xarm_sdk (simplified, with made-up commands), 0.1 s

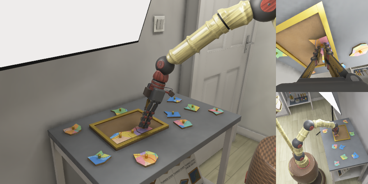R 645 191 48, 20 27 -94, -80 60 0, 10. Base. Camera 188 941 529, 51 -78 -35, -84 -55 1
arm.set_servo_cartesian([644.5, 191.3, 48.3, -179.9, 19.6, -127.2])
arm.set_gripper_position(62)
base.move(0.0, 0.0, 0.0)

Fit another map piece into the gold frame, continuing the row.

arm.set_servo_cartesian([644.4, 193.3, 45.8, -180.0, 19.5, -127.2])
arm.set_gripper_position(43)
base.move(-0.2, -0.1, 0.0)
